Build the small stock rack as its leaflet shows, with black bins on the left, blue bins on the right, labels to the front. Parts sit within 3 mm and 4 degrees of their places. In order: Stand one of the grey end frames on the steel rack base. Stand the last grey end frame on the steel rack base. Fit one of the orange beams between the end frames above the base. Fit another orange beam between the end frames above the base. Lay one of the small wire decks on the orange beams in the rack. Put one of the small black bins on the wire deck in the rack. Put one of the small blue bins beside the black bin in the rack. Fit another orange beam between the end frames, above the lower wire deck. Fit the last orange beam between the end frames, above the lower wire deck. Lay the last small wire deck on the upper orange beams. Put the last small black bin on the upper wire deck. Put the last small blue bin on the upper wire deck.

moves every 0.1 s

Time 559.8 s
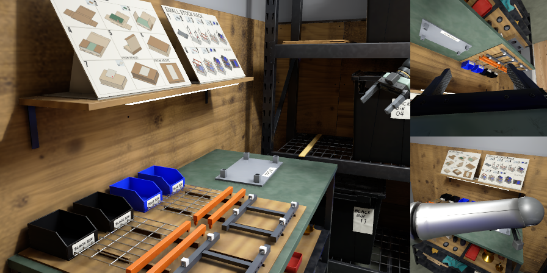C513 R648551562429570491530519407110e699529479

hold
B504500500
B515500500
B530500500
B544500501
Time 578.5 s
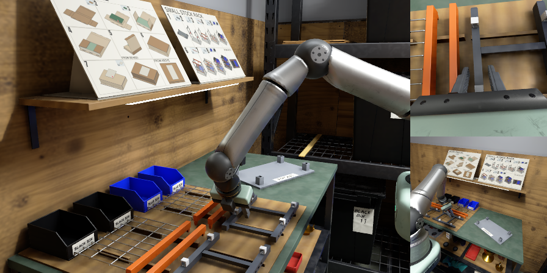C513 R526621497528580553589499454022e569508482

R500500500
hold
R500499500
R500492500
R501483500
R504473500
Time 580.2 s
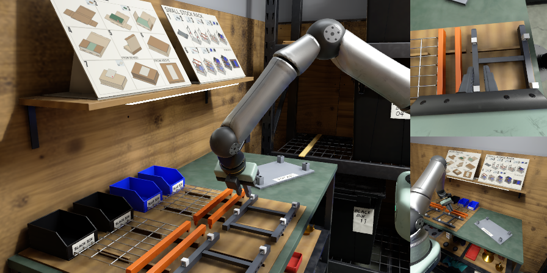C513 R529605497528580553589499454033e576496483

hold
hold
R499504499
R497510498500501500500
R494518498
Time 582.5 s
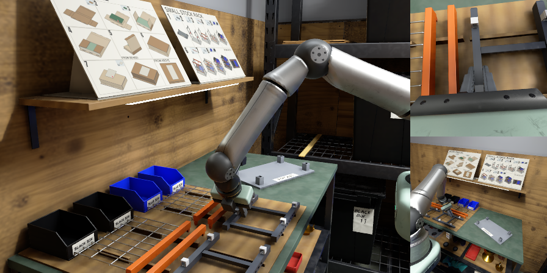C513 R526621497529580553588500452015e569508482

R500483500
R500485500
R500490500
hold
hold
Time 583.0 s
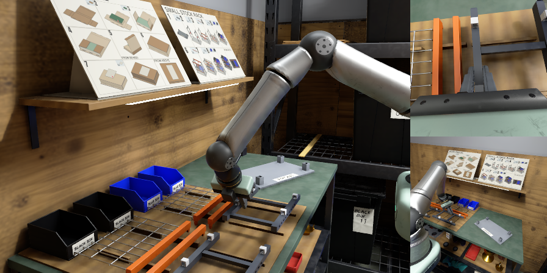C513 R526614497529580553588500452015e571503482

R506495506499497498500
R512490514498493497500
R519484524497489495500
R525480530496486494500e523471521
R527479532496485493500e527470523
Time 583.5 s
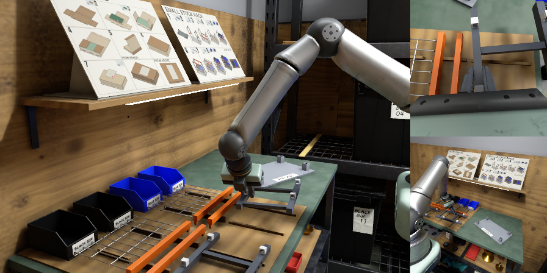C513 R534608507525580554594493468015e579493488

R527480532496484492500
R525481530496485491500
R524481530497485491500
R523483529497485490500
R523484527497486490500
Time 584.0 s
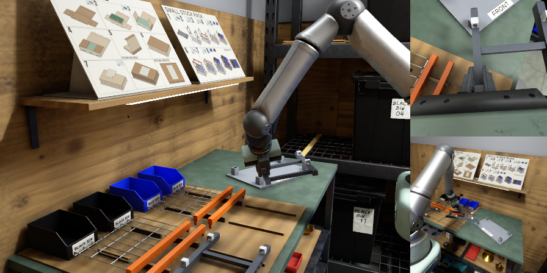C513 R548598524520581555597476499015e593480496

R521485526497486490500
R520486525497486489500
R519487524497487488500e518491512
R520488523497487488500
R519489523496487488500
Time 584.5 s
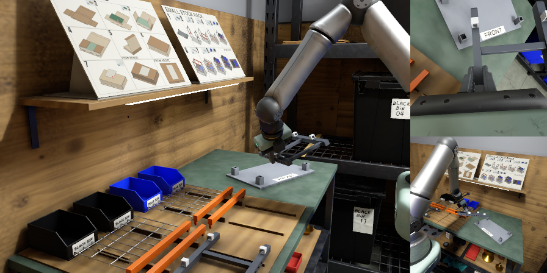C513 R560591538521580555587458527015e604473502

R517489522496488487500
R517490521497488487500
R517491520496488487500
R517491520496489487500
R515491520496489487500
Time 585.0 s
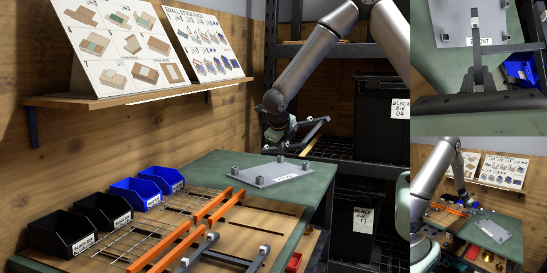C513 R570586550528579554565443550015e611471506

R515492519495489487500
R516492518495489487500
R515493519495489487500
R514493519495489487500
R514493519495490486500e507502511
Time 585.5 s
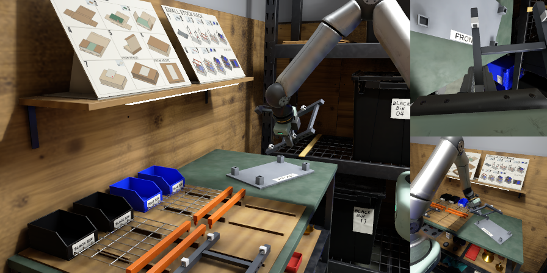C513 R578582561535578552537437569015e616470509

R515493518495490486500e506502511
R515495518494490487500
R514494519494490487500
R514494519494490487500
R514495519494490487500
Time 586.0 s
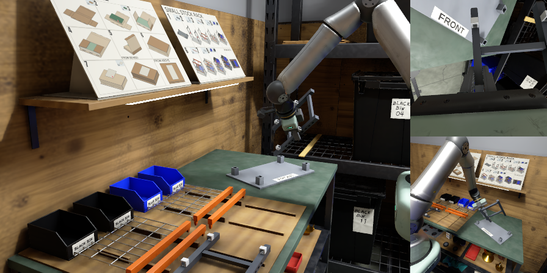C513 R586579571544574550506442581015e619471515

R514495520493490487500
R513495520493490487500
R513495520493490487500
R513496520493491487500
R513496521493491487500
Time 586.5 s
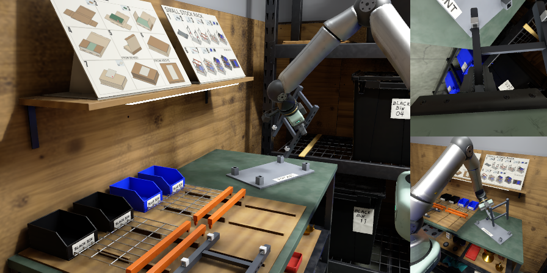C513 R594577582553570548476457587015e620474520

R513496522493490487500
R514496523493490488500
R514497523492491488500
R512498523492491488500e505508514
R511498524492490488500e505509514
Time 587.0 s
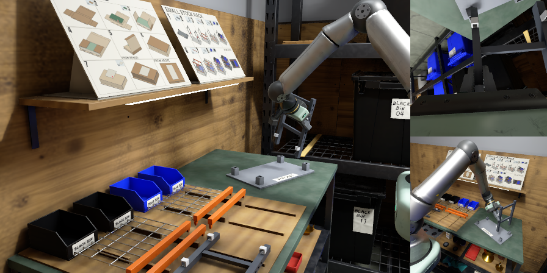C513 R601575595560564548452481586015e621478527

R512499524491490488500e502509512
R510500522492492489500
R506508514496495494500
R502515506
R500511501501499500500
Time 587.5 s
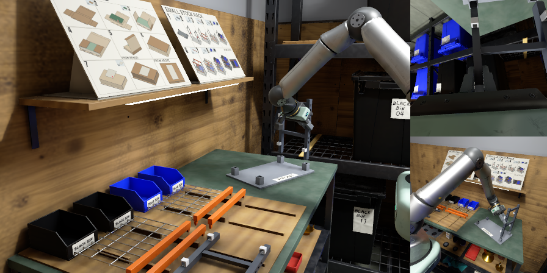C513 R606579604564560548440500580015e621484533

R500503500
hold
hold
R500506500
R500512500500500500500
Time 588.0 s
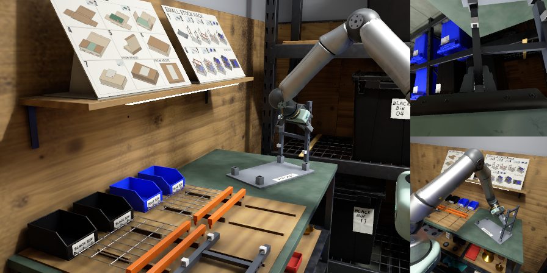C513 R606581604564560548440500580015e620485534

R500514500
R500514500
R500514500
R500512500
R500506500
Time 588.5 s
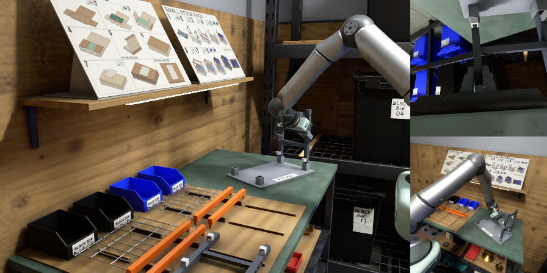C513 R606589604564560548440500580015e618489536

R500502500
hold
hold
R500501500500499500517
hold
hold
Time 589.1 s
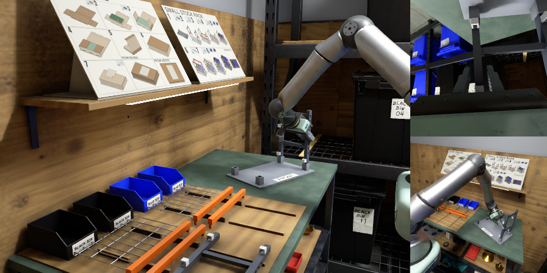C513 R606589604564560549439500579032e618489536

hold
R497496498
R492490494
R487483490
R484478488500501500500
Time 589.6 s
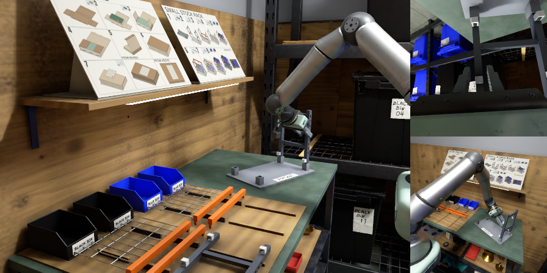C513 R602584601563560549439500579032e617487534

R483481484502503503500
R485488477504505508500e502488489
R486494473506507512500e504487488
R487497472507508513500e503487486
R486498471508508514504
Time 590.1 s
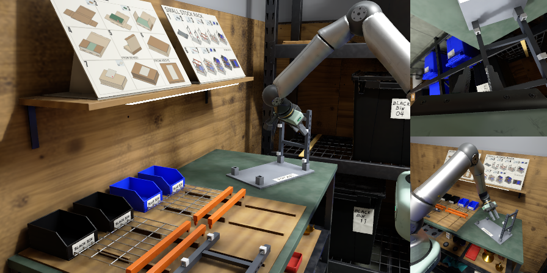C513 R593579588557566548451481585032e618480527

R487498471507509514500
R487498472507509514500
R487498472507509515500
R487498471506509515500
R487499471506509514500
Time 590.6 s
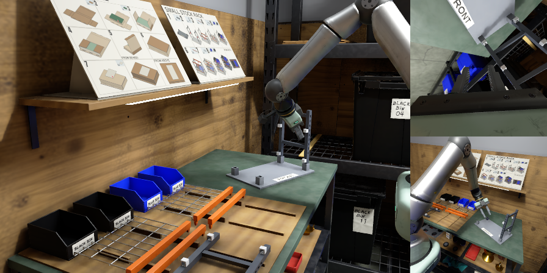C513 R586577571546574549475458587036e619472517

R487499472506509514500
R487499472505509514500
R487499471505509514500
R486500471505509515500e503492486
R486500471505510515500e503493487
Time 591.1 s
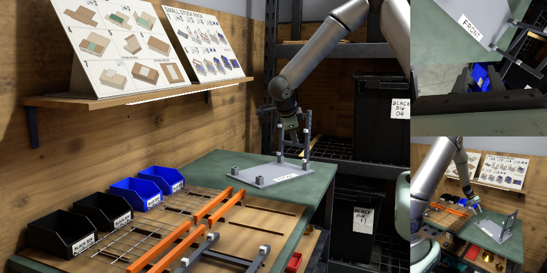C513 R578577555533580551504445583036e620467508

R487500471505510514500e501494486
R485500470505510514500
R485500469505510514500
R486501469504510514500
R486501468504510514500
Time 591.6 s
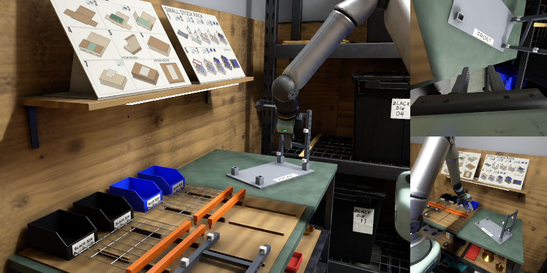C513 R570577538521582554535443574036e620464499

R486501468504511514500
R485502467503511514500
R485503466503511514500
R485503465503511514500
R484503464503512513500
